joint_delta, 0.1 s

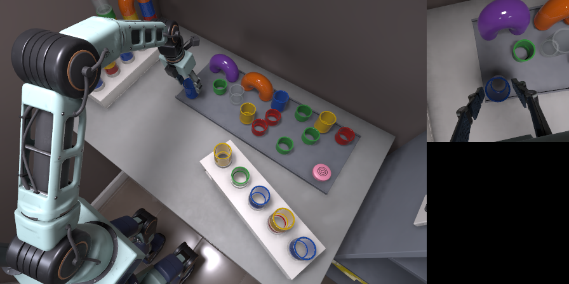R joints -16 44 1 84 -6 42 17, 628 173 79, 19 1 -98, 8 -100 1, 69. Torso joints 390. Base. Camera 223 -290 827, 32 29 -90, 60 -80 -5

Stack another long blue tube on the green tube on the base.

R499507499502500490501478
